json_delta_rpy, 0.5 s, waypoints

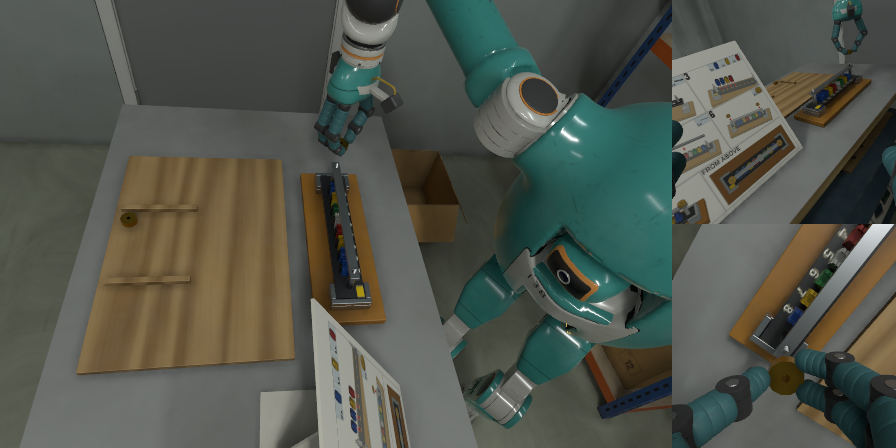R 272 -420 991, 0 0 -100, 100 1 0, 16, tips 0 -18 145, 12 15 146, -12 15 146. L 419 159 1069, 15 -97 -20, -96 -9 -28, 126, tips 0 75 145, 12 -74 147, -12 -74 147. Base. Camera 709 -100 1439, -52 -35 -78, -69 70 15

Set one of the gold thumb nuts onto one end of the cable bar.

{"right": {"position": {"x": 0.4, "y": 1.1, "z": -21.1}, "rotation": {"roll": 0.0, "pitch": 0.1, "yaw": 0.0}, "grip": 0.01, "thumb": {"thumb_x": 0.0, "thumb_y": 9.5, "thumb_z": -3.5}, "index": {"index_x": 0.0, "index_y": -7.2, "index_z": -2.4}, "middle": {"middle_x": 0.0, "middle_y": -7.7, "middle_z": -2.6}}}
